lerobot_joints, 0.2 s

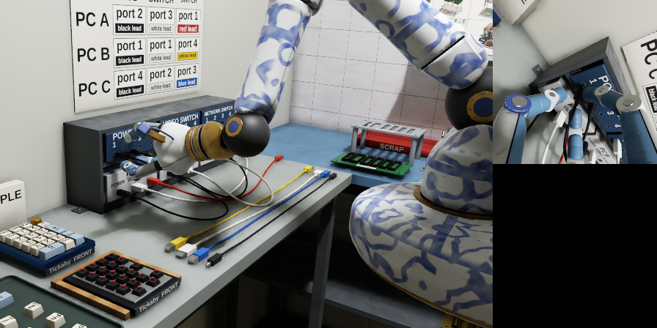R joints -10 46 31 123 37 -69 32, 596 232 117, 94 4 -34, 21 -85 48, 24, tips 0 -20 146, 17 10 146, -17 11 146. Torso joints 510. Base. Camera -35 862 383, 50 -82 -29, -84 -54 6
{"j1.pos": -9.6, "j2.pos": 45.6, "j3.pos": 30.7, "j4.pos": 123.1, "j5.pos": 36.7, "j6.pos": -68.7, "j7.pos": 31.5, "grip.pos": 17, "thumb_x.pos": 0.0, "thumb_y.pos": -19.8, "thumb_z.pos": 146.3, "index_x.pos": 17.2, "index_y.pos": 10.0, "index_z.pos": 146.2, "middle_x.pos": -16.9, "middle_y.pos": 10.5, "middle_z.pos": 146.3, "t1.pos": 510.1, "forward.pos": 0.0, "left.pos": 0.0, "turn_left.pos": 0.0}

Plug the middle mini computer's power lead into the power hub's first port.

{"j1.pos": -9.4, "j2.pos": 45.4, "j3.pos": 30.7, "j4.pos": 123.4, "j5.pos": 36.6, "j6.pos": -68.7, "j7.pos": 31.6, "grip.pos": 12, "thumb_x.pos": 0.0, "thumb_y.pos": -15.8, "thumb_z.pos": 146.3, "index_x.pos": 14.2, "index_y.pos": 8.0, "index_z.pos": 146.2, "middle_x.pos": -13.9, "middle_y.pos": 7.5, "middle_z.pos": 146.3, "t1.pos": 510.1, "forward.pos": 0.0, "left.pos": 0.0, "turn_left.pos": 0.0}
